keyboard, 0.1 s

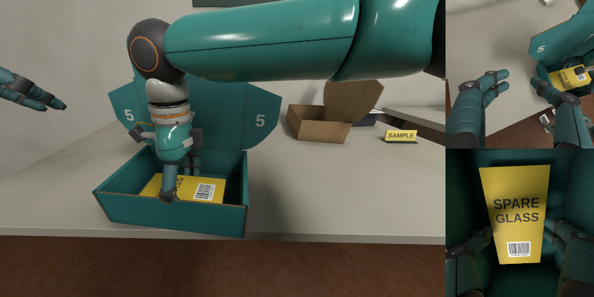R -80 226 231, 0 100 2, 12 -2 99, 81, tips 0 -52 145, 12 46 147, -12 46 147. L -305 56 261, 28 74 61, 90 0 -43, 35, tips 0 27 146, 12 -26 147, -12 -25 147. Base. Head 0 30. Camera 1060, 0 50 87, 100 0 0

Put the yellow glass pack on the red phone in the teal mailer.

R> f2 x15
